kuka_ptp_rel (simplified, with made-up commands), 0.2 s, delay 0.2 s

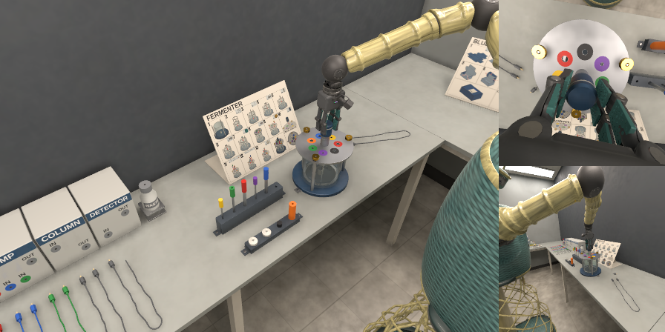R joints 117 34 58 107 -72 -69 71, 713 -101 267, 0 0 -100, 14 99 0, 40. Torso joints 725. Base. Camera -34 775 1112, 60 -42 -68, -59 -80 -3

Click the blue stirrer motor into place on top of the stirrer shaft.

PTP_REL {A1 0.03, A2 0.13, A3 0.32, A4 0.01, A5 0.06, A6 -0.36, A7 -0.01}
GRIP(30.1)
